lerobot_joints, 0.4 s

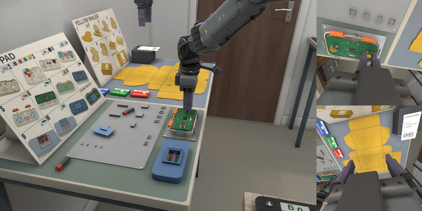R joints -9 -7 13 111 -25 -102 10, 370 -268 257, 0 0 -100, 0 -100 0, 94. L joints -24 24 -49 93 6 -60 48, 107 121 45, 0 -1 -100, 0 -100 1, 16. Torso joints 743. Base. Camera 9 964 470, 21 -87 -45, -97 -24 0
{"right_j1.pos": -8.5, "right_j2.pos": -7.5, "right_j3.pos": 13.4, "right_j4.pos": 111.2, "right_j5.pos": -25.2, "right_j6.pos": -102.3, "right_j7.pos": 10.3, "right_grip.pos": 100, "left_j1.pos": -23.6, "left_j2.pos": 23.7, "left_j3.pos": -48.7, "left_j4.pos": 92.8, "left_j5.pos": 6.0, "left_j6.pos": -59.7, "left_j7.pos": 47.8, "left_grip.pos": 16, "t1.pos": 743.2, "forward.pos": 0.0, "left.pos": 0.0, "turn_left.pos": 0.0}

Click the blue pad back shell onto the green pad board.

{"right_j1.pos": -8.5, "right_j2.pos": -7.5, "right_j3.pos": 13.3, "right_j4.pos": 111.1, "right_j5.pos": -25.2, "right_j6.pos": -102.2, "right_j7.pos": 10.4, "right_grip.pos": 100, "left_j1.pos": -24.8, "left_j2.pos": 25.0, "left_j3.pos": -47.8, "left_j4.pos": 95.6, "left_j5.pos": 5.5, "left_j6.pos": -60.8, "left_j7.pos": 47.8, "left_grip.pos": 16, "t1.pos": 743.2, "forward.pos": 0.0, "left.pos": 0.0, "turn_left.pos": 0.0}
